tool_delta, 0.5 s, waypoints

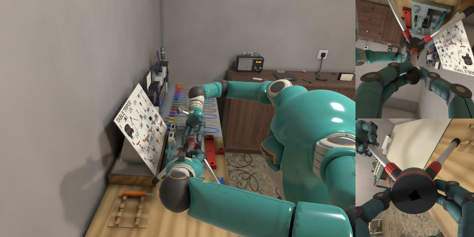R 63 492 740, -10 45 -89, -48 76 44, 56, tips 0 -39 145, 12 35 146, -12 34 146. L 35 421 555, 13 35 93, -98 16 8, 9, tips 0 13 145, 12 -12 146, -12 -14 146. Base. Camera 747, 1 47 88, 100 -1 0

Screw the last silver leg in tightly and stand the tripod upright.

R500500499500500500485t500538487i500469490m500469490 L497499499499500613491t500476487i500518492m500520491 B500500500
